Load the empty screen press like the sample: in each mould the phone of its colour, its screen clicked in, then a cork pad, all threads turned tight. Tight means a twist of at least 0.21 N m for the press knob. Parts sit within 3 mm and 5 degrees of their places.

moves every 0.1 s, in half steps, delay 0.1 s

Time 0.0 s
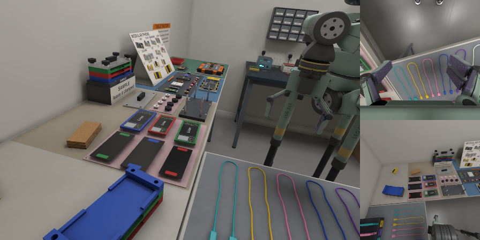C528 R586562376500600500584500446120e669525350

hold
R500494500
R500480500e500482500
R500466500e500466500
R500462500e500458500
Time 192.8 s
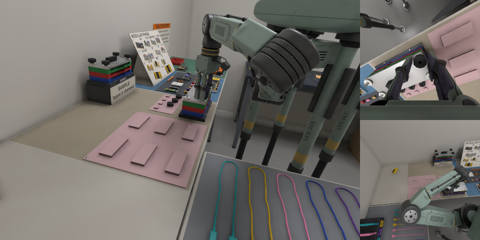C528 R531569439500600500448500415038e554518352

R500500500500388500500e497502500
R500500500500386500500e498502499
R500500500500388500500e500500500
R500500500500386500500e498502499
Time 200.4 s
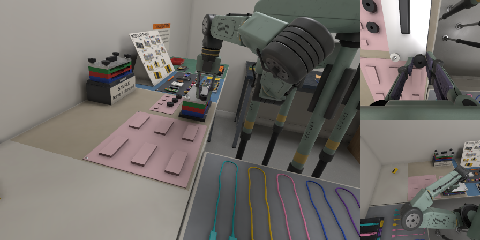C528 R531569439500600500592500460029e555516352

R500502500500610500500
R500502500498608499500e451556503
R500500500498612499500e468536504
R500502500500610500500e490510505
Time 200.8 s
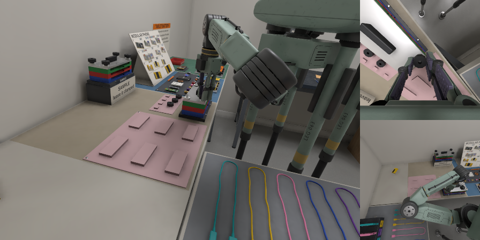C528 R531569439500600500536500407029e545529352

R500502500500610500500e500500500
R500502500500608500500e502498501
R500502500500608500500e503496503
R500502500500610500500e502498501
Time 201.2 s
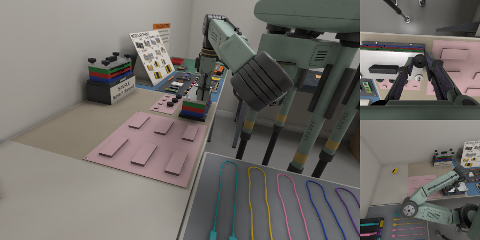C528 R531569439500600500458500409029e545529352

R500502500500610500500e496504502
R500502500500610500500e496504502
R500502500500612500500e499500502
R500502500500610500500e499498504
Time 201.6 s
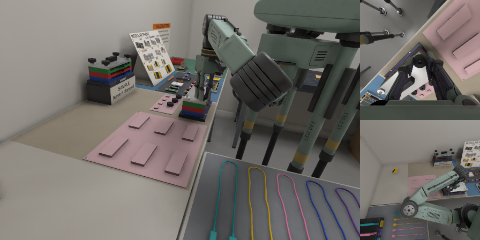C528 R531569439500600500405500468029e545529352

R500500500499608502500e502494501
R500500500499610502500e502496501
R500502500500608500500e504494501
R500502500500610500500e500502500
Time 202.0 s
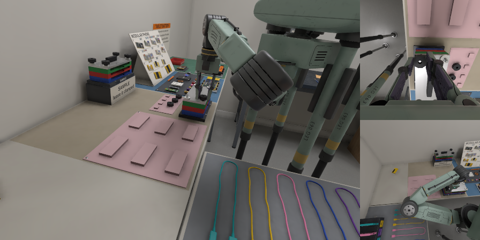C528 R531569439500600500410500545029e545528352

R500502500500610500500e494508500
R500502500500610500500e493508502
R500502500500608500500e503496500
R500500500500610500500e503496500
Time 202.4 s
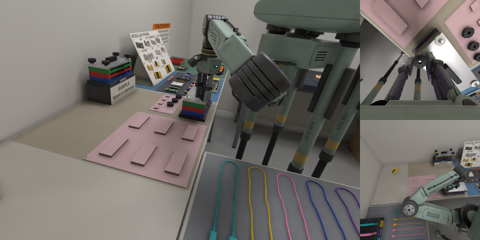C528 R531569439500600500469500595029e545529352

R500500500500608500500e504496498
R500500500500610500500e496504502
R500500500500608500500e493508502
R500500500500612500500e497504500
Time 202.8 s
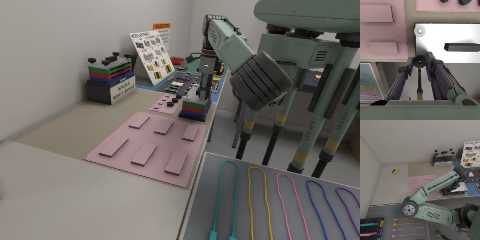C528 R531569439500600500546500589029e544530352

R500500500500602500500e487516502
R500500500500564500500
R500500500500526500500
hold
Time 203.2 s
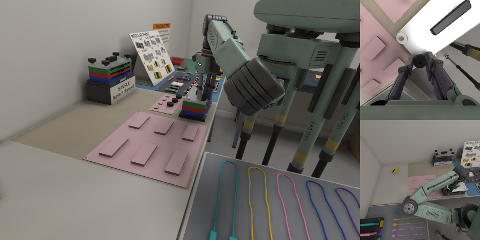C528 R531569439500600500583500556029e542533353

hold
R500500500500454500509e525468495
R500500500500410500500e549436495
R500500500500390500500e562422498
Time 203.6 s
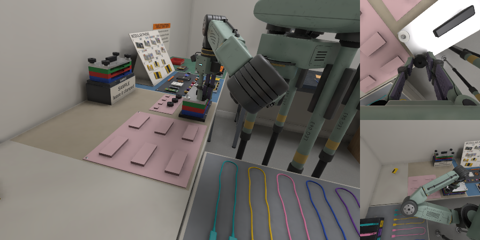C528 R531570439500600500561500579036e547526352

R500500500500390500500e547444500
R500500500500388500500e527468502
R500500500502388501500e510490501
R500500500502388501500e498504499
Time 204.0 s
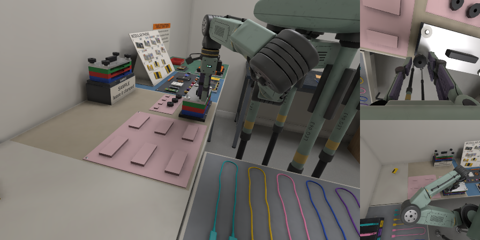C528 R531569439500600500485500599038e554518352

R500500500500388500500e498502499
R500500500500388500500e499500502
R500500500500386500500e497504500
R500500500500390500500e500500500
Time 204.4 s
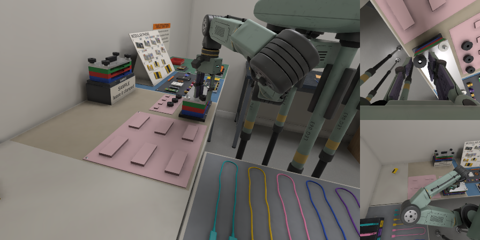C528 R531569439500600500417500556038e553518352

R500500500500390500500e497502500
R500500500500388500500e503496500
R500500500500388500500e503498500
R500500500500388500500e497504500
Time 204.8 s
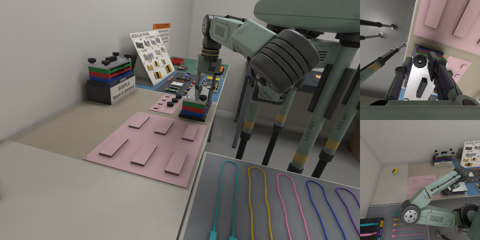C528 R531570439500600500402500479038e554518352

R500500500500388500500e498502499
R500500500500388500500e500498500
R500500500500386500500e498502499
R500500500500388500500e500500500
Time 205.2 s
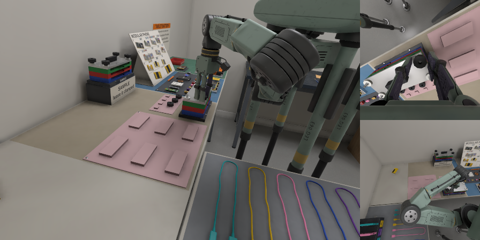C528 R531570439500600500448500415038e553518352

R500500500500388500500e498502499
R500500500500388500500e504494501
R500500500500388500500e503498500
R500500500500388500500e498504499
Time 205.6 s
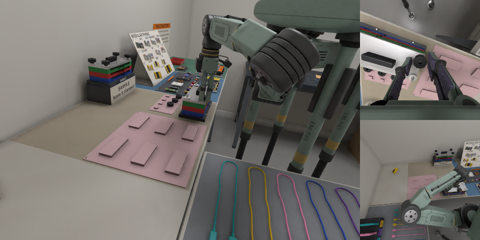C528 R531570439500600500526500404038e554517352

R500500500502388501500e498506499
R500500500500388500500e501498498
R500500500500388500500e520474504
R499500502500390500500e529464506
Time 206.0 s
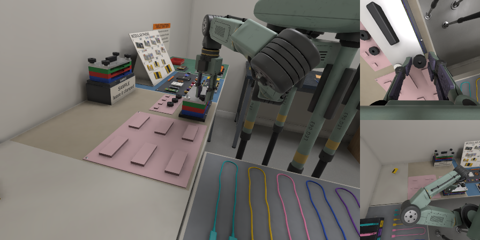C528 R531570439500600500588500452038e555516353

R500500500500396500486e529468506
R500500500500446500500
R500500500500506500500
R500500500500560500500
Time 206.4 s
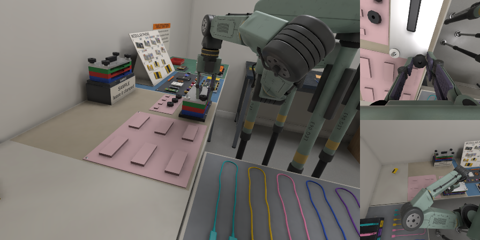C528 R531570439500600500600500491030e558513353

R500500500500594500500
R500500500500608500493
R500500500500612500500e443572499
R500500500500610500500e472538499
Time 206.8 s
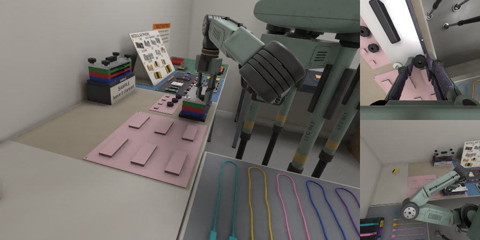C528 R531570439500600500568500427029e546527352

R500500500500612500500e490514499
R500500500500612500500e500500500
R500500500500610500500e504494501
R500500500500610500500e503498500
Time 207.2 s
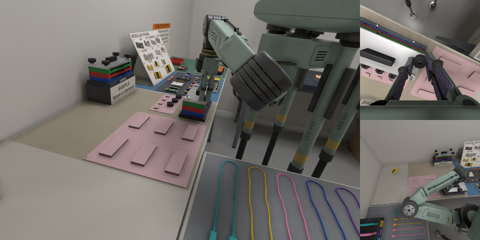C528 R531570439500600500493500400029e545528352

R500500500500610500500e496506502
R500500500500610500500e496504502
R499500502500612500500e496502502
R499500502500610500500e499500502
